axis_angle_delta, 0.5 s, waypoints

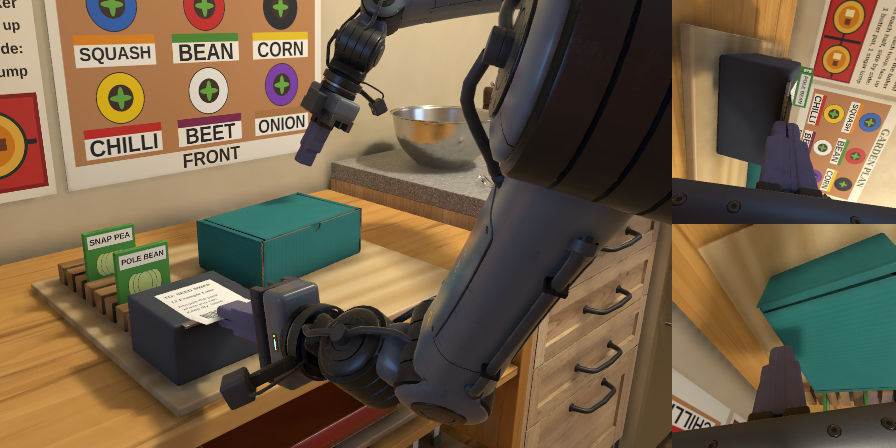R 633 -40 167, 31 31 -90, -93 27 -23, 0. L 377 351 94, 98 -12 -17, 17 -2 99, 0. Base. Camera -111 760 406, 61 -73 -31, -76 -65 1

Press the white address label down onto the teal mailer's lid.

left position: 0.3 -1.0 5.6; rotation: 0.03 1.00 0.07 0.1; gripper: 0.0
base: 0.0 0.0 0.0
